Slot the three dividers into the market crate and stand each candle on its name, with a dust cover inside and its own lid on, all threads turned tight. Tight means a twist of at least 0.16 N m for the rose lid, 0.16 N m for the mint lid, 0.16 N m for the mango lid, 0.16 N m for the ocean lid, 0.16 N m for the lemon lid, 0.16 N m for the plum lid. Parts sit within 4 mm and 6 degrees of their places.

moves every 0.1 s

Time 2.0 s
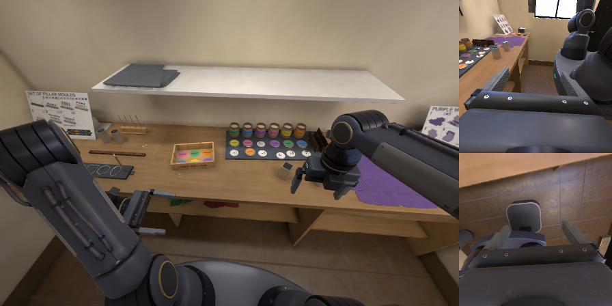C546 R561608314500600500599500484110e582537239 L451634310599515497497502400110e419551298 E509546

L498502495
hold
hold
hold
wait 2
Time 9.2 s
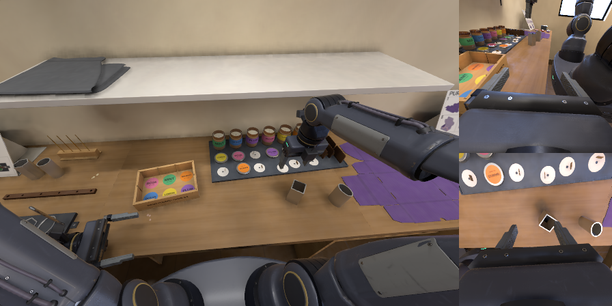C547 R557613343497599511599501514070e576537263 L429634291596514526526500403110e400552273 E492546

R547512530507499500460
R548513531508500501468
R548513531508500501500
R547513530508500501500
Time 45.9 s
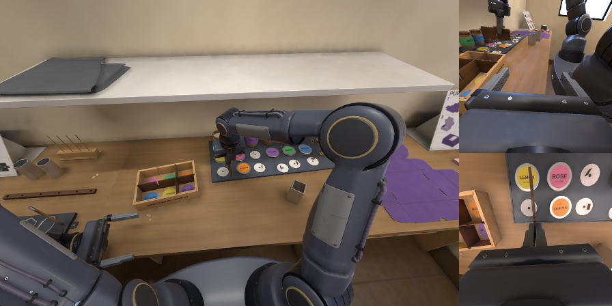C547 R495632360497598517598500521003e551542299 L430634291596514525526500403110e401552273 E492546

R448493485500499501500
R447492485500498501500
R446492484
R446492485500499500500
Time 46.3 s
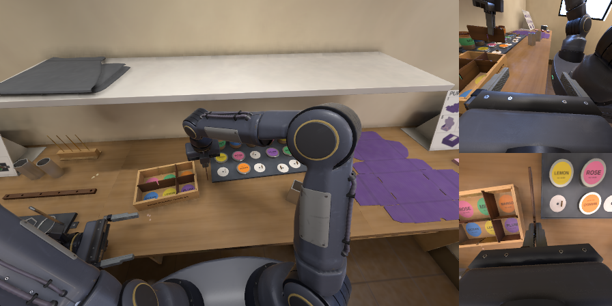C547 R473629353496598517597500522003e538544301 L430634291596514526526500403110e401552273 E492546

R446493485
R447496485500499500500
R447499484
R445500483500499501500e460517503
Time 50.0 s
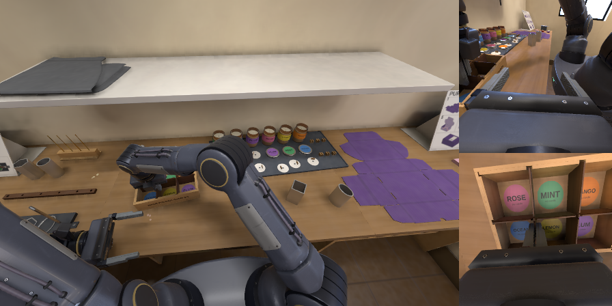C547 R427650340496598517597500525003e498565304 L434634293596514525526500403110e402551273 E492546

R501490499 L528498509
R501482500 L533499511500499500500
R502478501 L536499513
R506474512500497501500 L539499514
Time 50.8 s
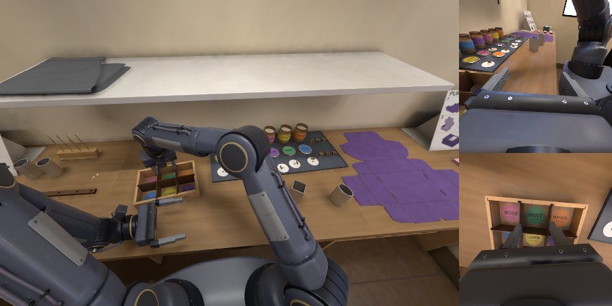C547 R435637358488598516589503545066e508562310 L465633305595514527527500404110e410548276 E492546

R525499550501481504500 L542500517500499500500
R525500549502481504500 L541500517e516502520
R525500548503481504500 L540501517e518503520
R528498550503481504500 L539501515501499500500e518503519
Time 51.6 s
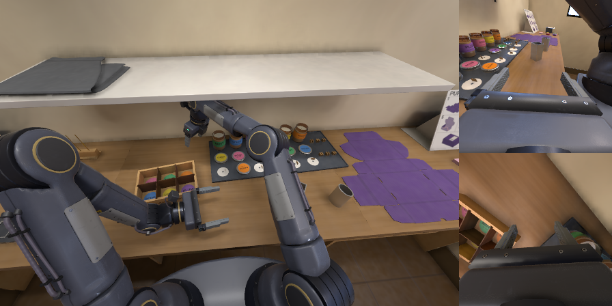C547 R459633398470595511551506586078e525577329 L496634316595514528529500404110e423550290 E492546

R542483533505481505500 L520499501
R546488526506482505500 L511499500
R548493520506483504500
R544497511505486503500
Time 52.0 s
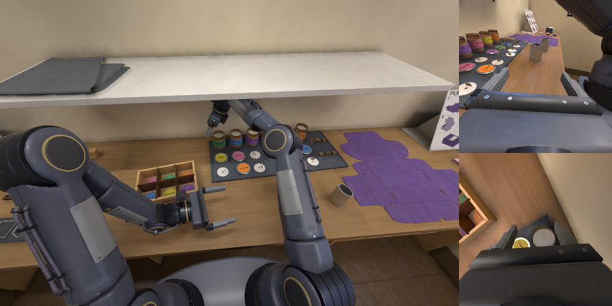C547 R478629409461591510528502596078e536580334 L500634317595514528529500404110e426550292 E492546

R534500504503490503500
R519503500502495501500
R507505499
R500504498
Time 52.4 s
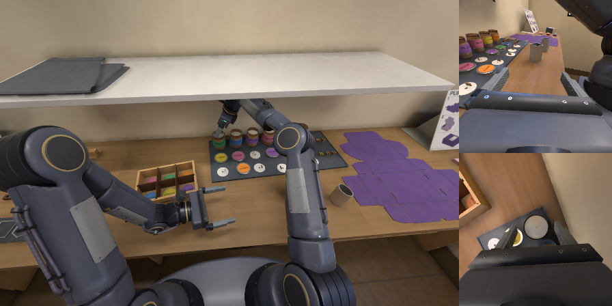C547 R485631409459591509521500598078e545580334 L500634317595514529529500404110e426550292 E492546

R500501499500500500500
hold
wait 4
R499499499
hold
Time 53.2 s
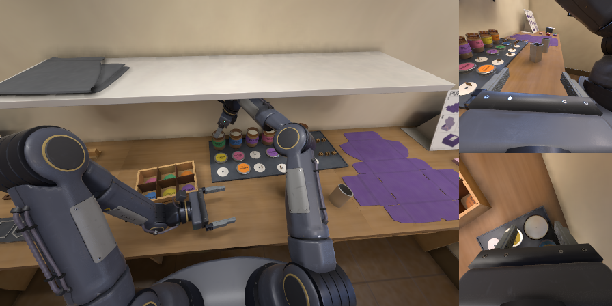C547 R485631409459591509521500598078e544580334 L500634317595514529529500404110e425550292 E492546

hold
hold
R500504499
R500510499
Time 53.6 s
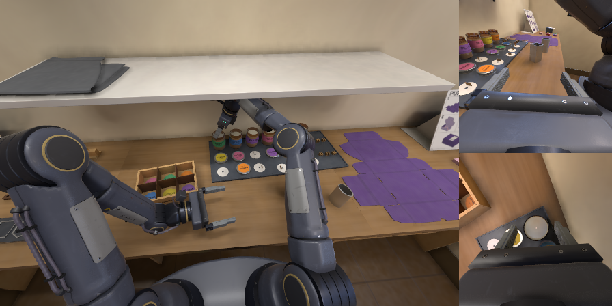C547 R484632409459591509521500598078e544580334 L500634317595514529529500404110e425550292 E492546

R500518499
R500523499
R500521499
R501517499
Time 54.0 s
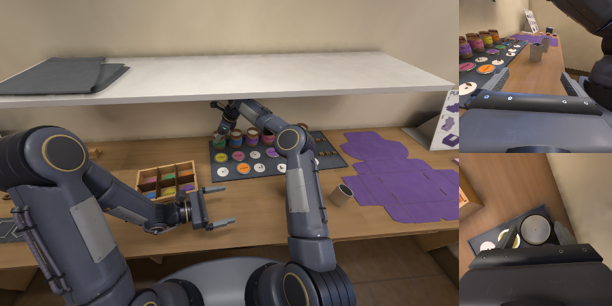C547 R484641409459591509521500598078e546582335 L500634317595514529529500404110e425550292 E492546

R501511499e504507502
R500506499500500500460e503506501
R500502499500500500460
R501500499500500500460
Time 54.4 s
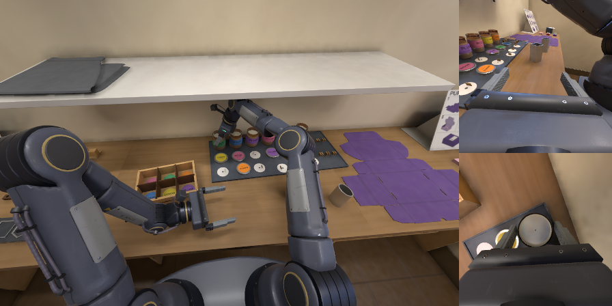C547 R484644409459591509521500598078e547584336 L500634317595514529529500404110e425550292 E492546

hold
hold
R500499499500500500460
R500498499501500500490
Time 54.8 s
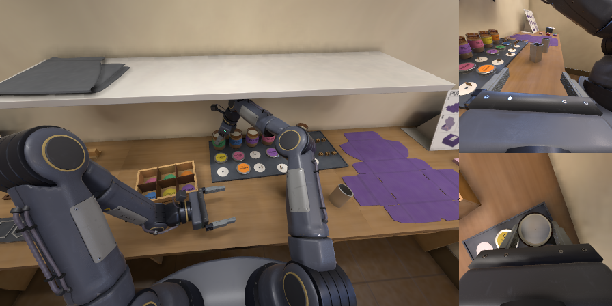C547 R484644409459591509521500598066e547584336 L500634317595514529529500404110e425550292 E492546

R500493499501500500490
R499487498501500500490
R493482494506498500500
R488481488513495499500
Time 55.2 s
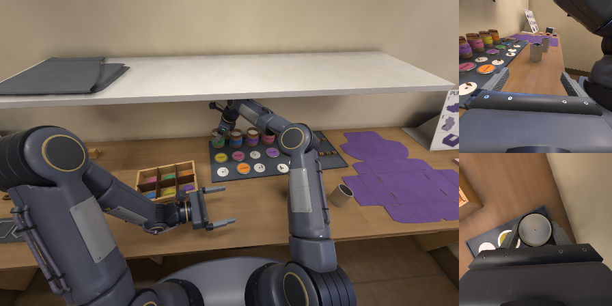C547 R482639408459590514519494598066e548581334 L500634317595514529529500404110e425550291 E492546

R487481480520491498500
R489483471523488497500
R495484459522487496500
R502486451517487495500
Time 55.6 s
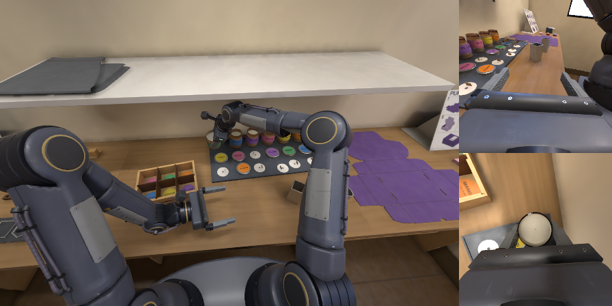C547 R479632395459584535502463593066e556563323 L500634317595514528529500404110e426550292 E492546

R508487446510487494500
R511487445505487493500
R513485445502487493500
R513483448499488493500
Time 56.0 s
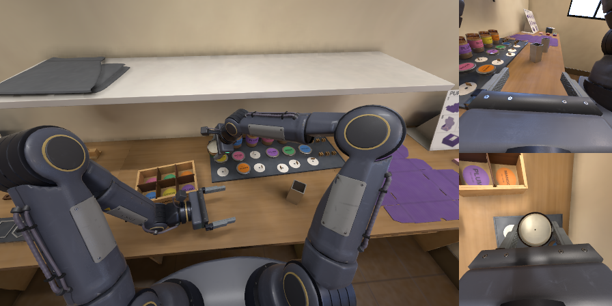C547 R484627373461585534481456588066e563550308 L500634317595514528529500404110e425550292 E492546

R513480448496487493500
R513478450494487493500
R513475452492486494500
R513473452489486495500
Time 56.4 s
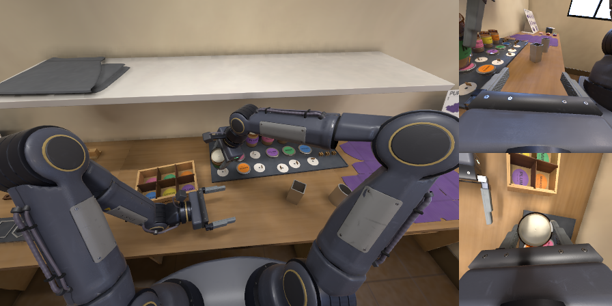C547 R490618352464591519460467586066e570545296 L500634317595514528529500404110e425550292 E492546

R514472449486486495500
R514475447484486496500
R514481445483486497500
R513488443483485498500
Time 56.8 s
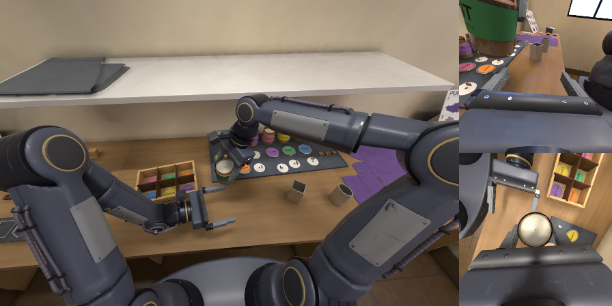C547 R496609330469595492443488581066e574542288 L500634317595514528529500404110e425550292 E492546

R509500449484485499500e507502498
R505511458486485500500
R499521474490485501500
R494526487495486502500 L500500499500500500470
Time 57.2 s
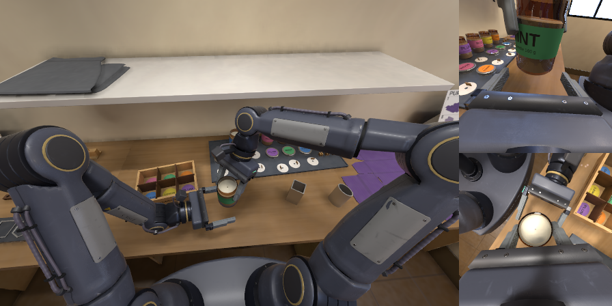C547 R497616316473592470426500568066e576543289 L500634317595514529529500404110e425550292 E492546

R492532493498489502500
R492532496499492502500 L500499499500500500460
R494524497 L500499499500500500460
R498511499 L500499499500500500460
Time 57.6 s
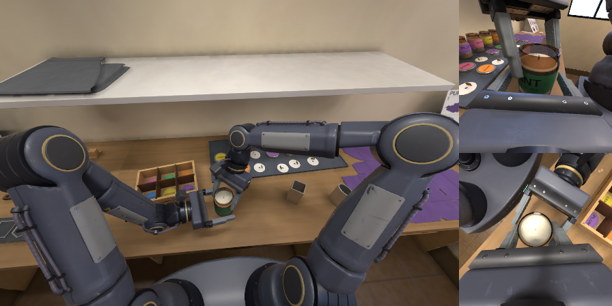C547 R494628314474590466420500560066e575548300 L500634317595514529529499404088e425550292 E492546

R500503499 L500500499500500500460
L500500499501500500460
L500500500501499500460
L500499500500500500490
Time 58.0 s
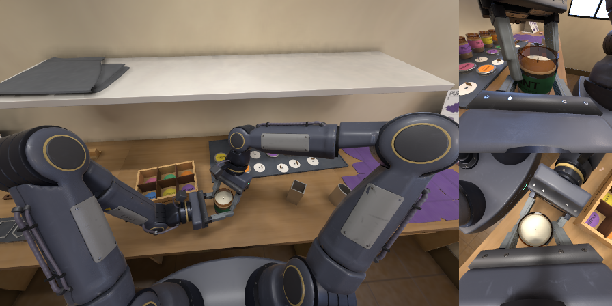C547 R494629315474591467420499560066e575548300 L500634317595514529529500404066e425550292 E492546

R500498499 L500499499500500500490
L500499500500500500490
hold
R500499499500500500500
L500500499
R500499499500500500516
hold
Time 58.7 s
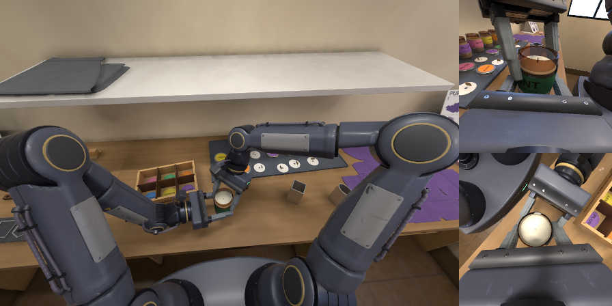C547 R494629315474591467420500560066e574548300 L500634317595514528529500404066e425550292 E492546

R500499499
hold
R501499499
R501493499
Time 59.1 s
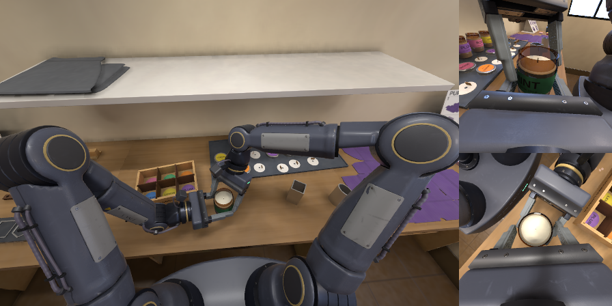C547 R494628315474591466420500560082e575548300 L500634317595514528529500404066e425550292 E492546

R500485499
R500476499
R500472501501499500500
R501477512507496500500
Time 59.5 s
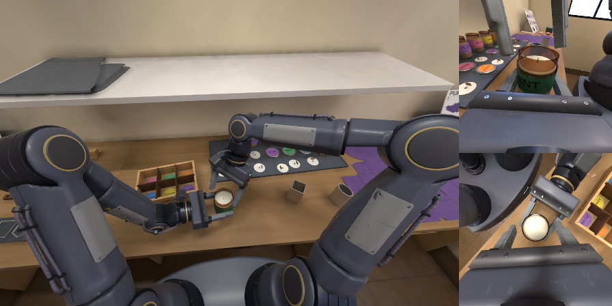C547 R494618316474591468420498559082e575546296 L500634317595514528529500404066e425550292 E492546

R502486526513492500460
R504498542519487499460
R504510552522483497460
R502524552522480496460
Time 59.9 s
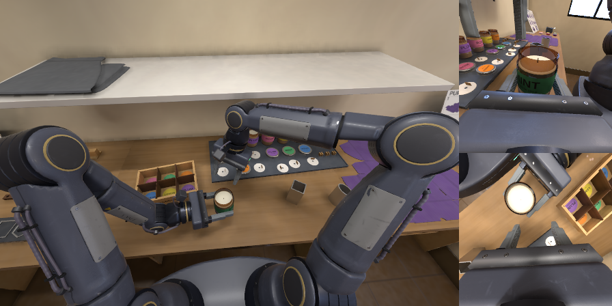C547 R496619334481598489409487539058e573547299 L500634317595514529529500404066e425550292 E492546

R500534546518479495460
R499538543513480494470
R498539543509480493500
R498538543505479492500
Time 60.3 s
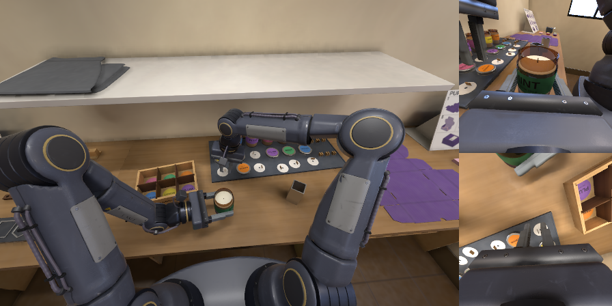C547 R495635353491600502401491509020e567555312 L500634317595514529529500404066e425550292 E492546

R498537543503479492500
R498534537500483493500
R499529527499489495500
R500520515499494498500
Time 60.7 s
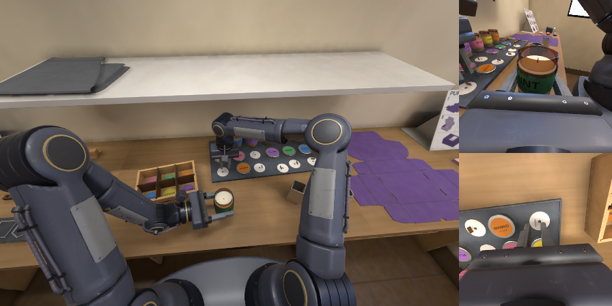C547 R494648367500600500401500487020e559567326 L500634317595514528529500404066e426550292 E492546

R500511505
hold
hold
hold
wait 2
